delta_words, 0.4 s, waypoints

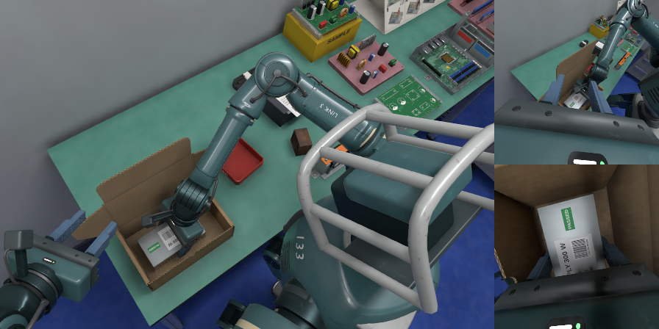R -108 939 268, -27 94 -18, -60 -2 80, 81. L -198 610 193, 29 49 82, 94 0 -33, 46. Base. Camera 970, 8 89 46, 100 -9 0

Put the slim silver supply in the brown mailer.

R right 1 down 12 tipaway 0 close 15 L right 1
